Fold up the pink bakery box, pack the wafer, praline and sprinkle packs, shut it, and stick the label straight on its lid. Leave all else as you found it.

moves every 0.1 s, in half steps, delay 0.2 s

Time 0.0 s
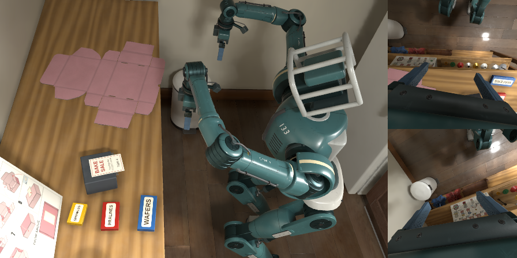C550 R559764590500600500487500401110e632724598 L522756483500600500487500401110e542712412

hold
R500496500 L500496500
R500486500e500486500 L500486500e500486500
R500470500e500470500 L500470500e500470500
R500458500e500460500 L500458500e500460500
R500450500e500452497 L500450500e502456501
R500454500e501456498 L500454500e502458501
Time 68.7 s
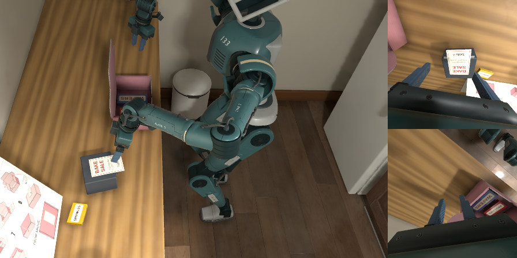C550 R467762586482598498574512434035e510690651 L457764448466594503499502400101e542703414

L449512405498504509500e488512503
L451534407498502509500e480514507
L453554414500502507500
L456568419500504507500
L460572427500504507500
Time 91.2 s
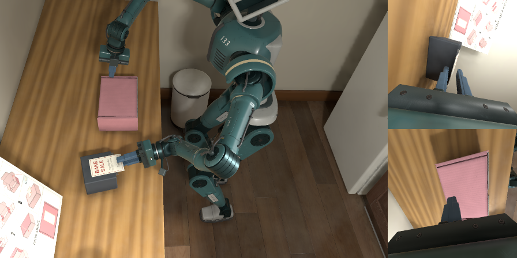C550 R445762538483598498598517508000e490689602 L459784448405518473484402493015e544727414

L500500500
hold
hold
hold
L504480501
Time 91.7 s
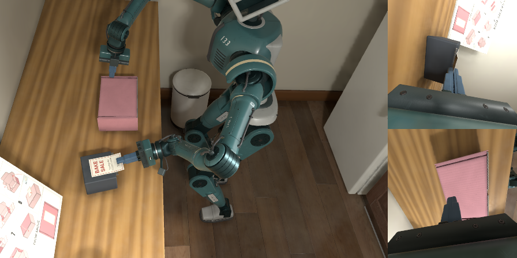C550 R445762538483598498598517508000e490689602 L459782448405516473485401494000e543727414

L509450504
L521430519
L525430539500502500500
L513456575499506502500e466498512
L500486608499508504500
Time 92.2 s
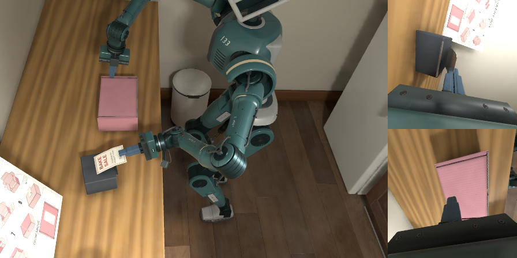C550 R445762538483598498598517508000e490689602 L462771451405518473484402493000e548724412

L494498624499508504500
L492502625500508503500e396540567
L494500626500508503500e402542579
L494498624499508504500e412540586
L495500625498508503500e420538595
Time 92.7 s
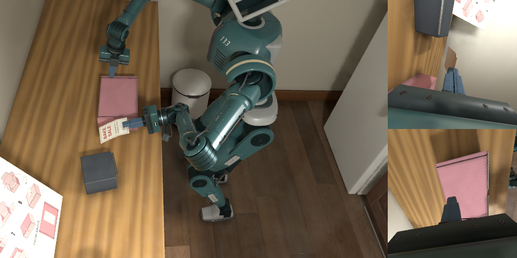C550 R445762538483598498598517508000e490689602 L461768481403515480486401495000e528730422

L494500624499510504500e433536597
L494500626500510503500e444534603
L494500624500508503500e453530605
L495498615500508503500e465524599
L496500600499508502500e476518585
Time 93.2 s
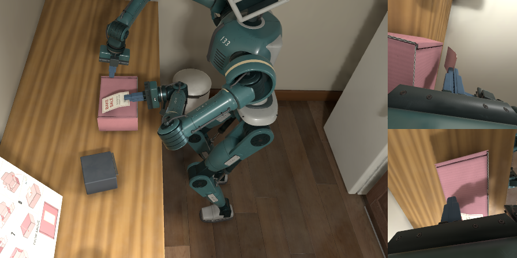C550 R445762537483598498598517508000e490689601 L459767516401512488489401497000e507740448

L499500567
L500500536500504500500
L500500513
hold
hold
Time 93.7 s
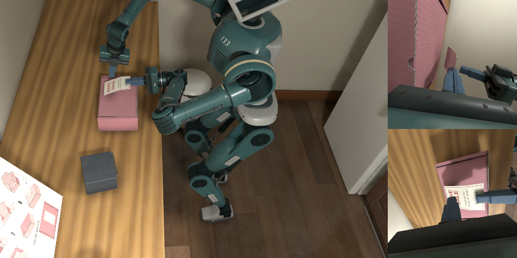C550 R445762538483598498598517508000e490689601 L458767536401511492489401498000e501745468

R485524493 L502528501500502493500
R471548488500502500500 L503552502500504487500
R469558484 L509556502500502490500
R473556487 L514546501
R483554492 L512526501e504508505
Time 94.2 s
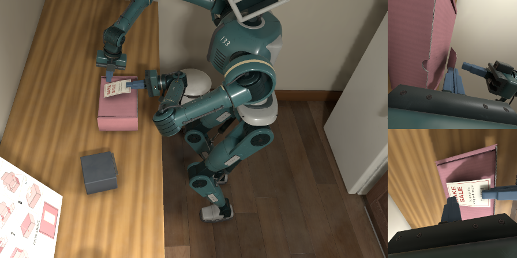C550 R441768536483599498598517507000e489693599 L459775536402516494484401498000e502747468

R492550497
R496538499
R498526499
R501518498e499504492
R502518501 L500498500500500500512
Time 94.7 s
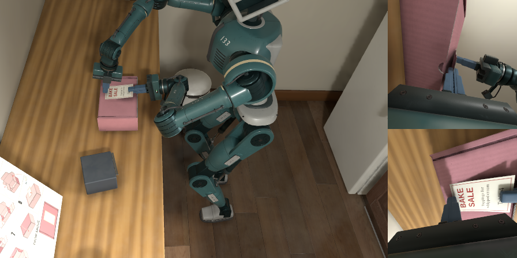C550 R437781534483599498598517507000e487703594 L461780536402517494483401497000e503750469

R500516500 L502500501
hold
hold
L506502502
L529498502
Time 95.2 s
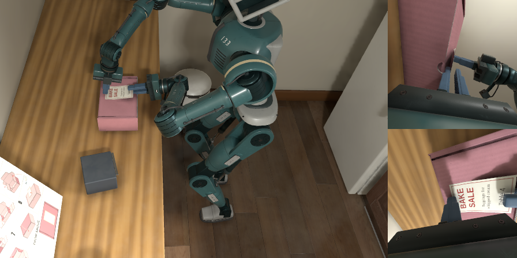C550 R437782534482598498598518507000e487703593 L461779536402517494483401498011e503749469

R500514500 L554492499
R500502500 L549476475502500491500
R504492501 L530464445502500481500
R529492502 L503460414501498473500e510450404
R549500502 L481460393501498466538e525432378
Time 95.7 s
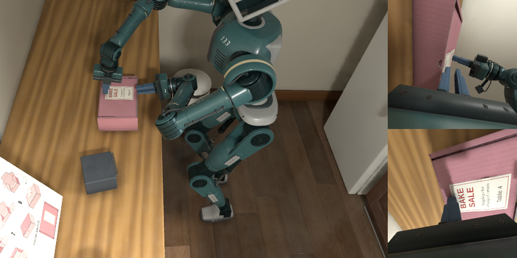C550 R437782534483599498598517507000e487703593 L470775533403522495478402497012e504751467

R536512502 L475462385503498467500e545424368
R512518501 L474462382502498468500
R503514500 L474462382502500471500
L475466391503500477500
R507500500 L485478433501500486500
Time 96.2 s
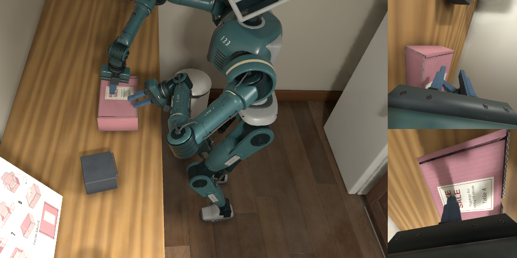C550 R444782534482598498598518507000e487700596 L466764503413550494451413495037e514733435

R514486501 L494492478
R529490502
R540502503
R529516502e502492501 L500502500
R508518499
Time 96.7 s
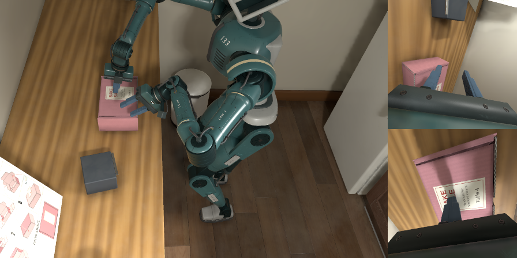C550 R449781535483598498598517507000e488698598 L464760491418557495443418495050e528724421

R501514498
R501512498
R506498499
R513484500
R529488502
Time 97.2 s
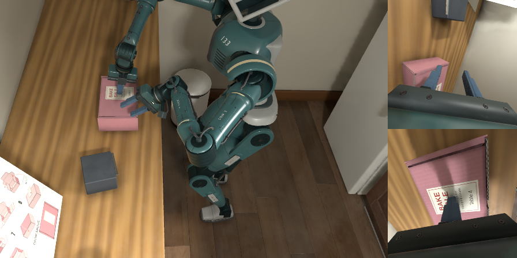C550 R452783535482598498598518507000e488697598 L464760491418557495443418495050e527724421

R543504503
R529516502
R510518500
R503512500
hold
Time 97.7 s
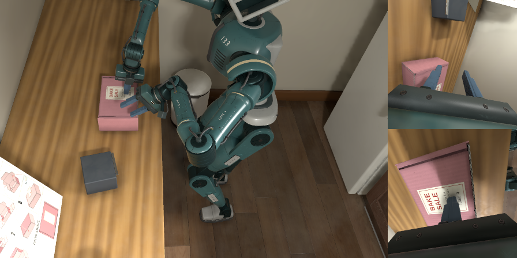C550 R459783536482598498598518507000e488695600 L464760491418557495443418495050e527724421

hold
hold
R505472516501500498540e507476518
R509438537501500498540e516454542
R512426560500500500540e523448568
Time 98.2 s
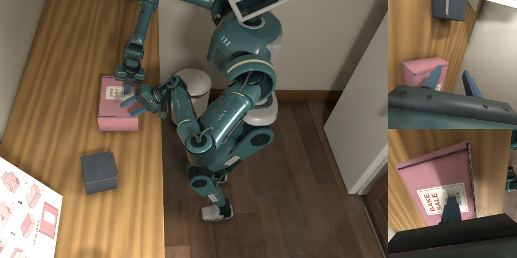C550 R459783536482598498598518507000e488695600 L464760491418557495443418495050e527724421

R516436578500500500540e528456582
R516442585500500500532e534462587
R517444586e540468586
R516448581e542474577
R513454568
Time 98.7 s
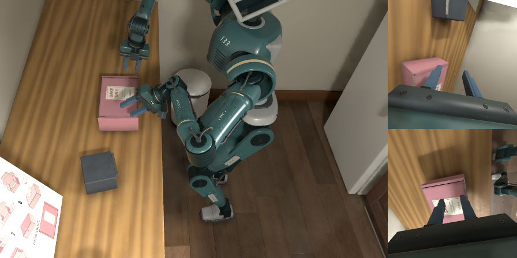C550 R462766553482598498598518507036e495683619 L463760491418557495443418495050e527724421

R509468547
R505484524
R503494510
hold
hold
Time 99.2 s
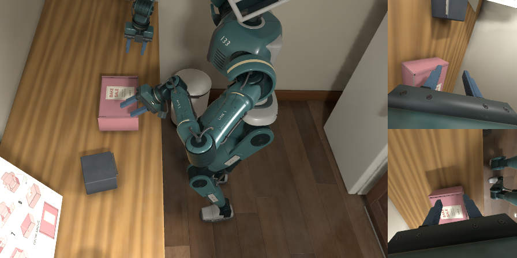C550 R466756568482598498598518507050e504679634 L464760491418557495443418495050e527724421

hold
hold
hold
hold
hold
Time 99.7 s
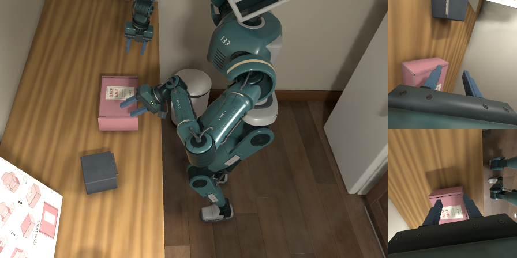C550 R466755568483598499598518507050e504679635 L464760491418557495443418495050e527724421

hold
hold
hold
hold
hold
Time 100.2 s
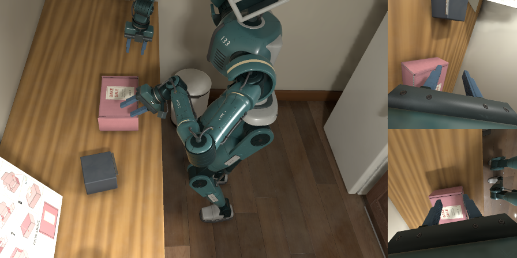C550 R466755568483598499598518507050e504679635 L464760491418557495443418495050e527724421

hold
hold
hold
hold
hold
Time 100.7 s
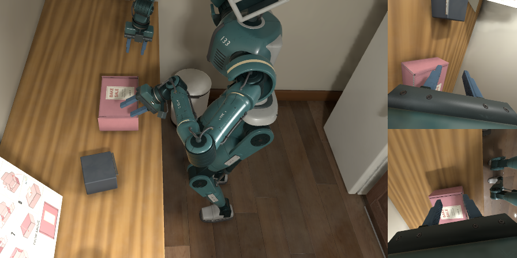C550 R466755568483598499598518507050e504679635 L464760491418557495443418495050e527724421

done
